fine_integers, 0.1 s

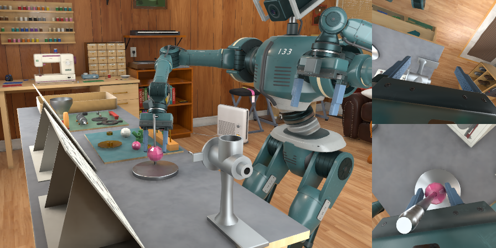R 513 -126 86, 28 39 -88, 82 -57 0, 54. L 289 330 289, 20 0 -98, 0 100 0, 110. Base. Camera 1013 921 467, -50 -83 -25, -86 51 0
51271,-12563,8603,-25219,-13117,-6485,5355,28892,32959,28867,21,29395,-2,11000,0,0,0

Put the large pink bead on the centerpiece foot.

51138,-12703,7117,-25272,-13130,-6404,4420,28876,32948,28887,21,29390,2,11000,13,2,2
